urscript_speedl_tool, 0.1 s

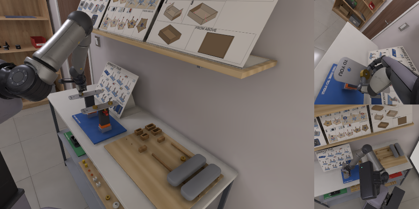R -424 484 979, -1 100 0, -22 0 98, 11, tips 14 22 91, 14 54 92, 6 37 54, -8 34 50. Base. Camera 655, 3 47 88, 100 -5 0

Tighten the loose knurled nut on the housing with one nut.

speedl(in_tool([-0.001, -0.008, -0.001, -0.01, 0.03, 2.18]), a=5)
rq_move(255)
set_thumb([0.000, 0.000, 0.000])
set_index([0.000, 0.000, 0.000])
set_middle([0.000, 0.000, 0.000])
set_ring([0.000, 0.000, 0.000])
set_base([0.000, 0.000, 0.00])
